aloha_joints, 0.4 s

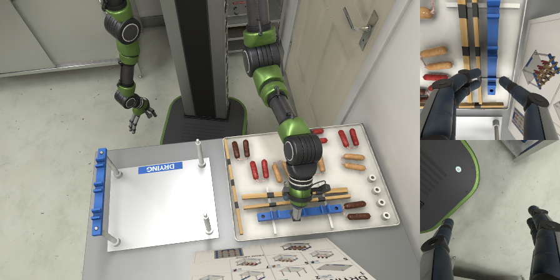R joints 38 -4 28 -2 -54 -2, 146 -272 483, 14 -10 -99, 81 -57 17, 126, tips 0 -75 146, 12 74 147, -12 74 147. L joints 21 20 80 9 -62 167, 626 415 881, -1 -1 -100, 99 16 -1, 31, tips 0 24 145, 12 -23 146, -12 -23 146. Torso joints 677. Base. Camera 959 277 1820, -49 -13 -87, -15 99 -6
[0.370, 0.357, 1.396, 0.158, -1.079, 2.909, 0.24, 0.000, 0.024, 0.145, 0.012, -0.023, 0.146, -0.012, -0.023, 0.146, 0.660, -0.076, 0.497, -0.026, -0.947, -0.028, 1.00, 0.000, -0.075, 0.146, 0.012, 0.074, 0.147, -0.012, 0.074, 0.147, 0.677, 0.000, 0.000, 0.000]

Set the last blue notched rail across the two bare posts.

[0.429, 0.383, 1.311, 0.139, -1.011, 2.925, 0.25, 0.000, 0.024, 0.145, 0.012, -0.023, 0.146, -0.012, -0.023, 0.146, 0.660, -0.076, 0.497, -0.027, -0.947, -0.027, 1.00, 0.000, -0.075, 0.146, 0.012, 0.074, 0.147, -0.012, 0.074, 0.147, 0.677, 0.000, 0.000, 0.000]
